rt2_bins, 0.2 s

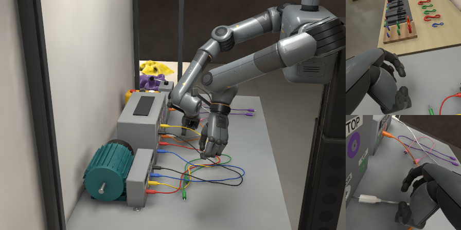R 501 -41 25, 21 -6 -98, -26 -97 0, 10, tips 17 28 107, 26 65 109, 6 44 75, -13 40 66. L 412 470 204, 37 -6 -93, 29 -94 17, 9, tips 17 -28 107, 26 -65 109, 6 -44 75, -13 -40 67. Base. Camera 388 1640 847, 9 -91 -40, -99 -11 1

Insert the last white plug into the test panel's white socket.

0 130 129 116 124 142 132 229 128 128 128 128 128 128 128 128 128 128 128 128 128 128 128 128 128 128 230 128 128 128 128 128 128 128 128 128 128 128 128 128 128 128
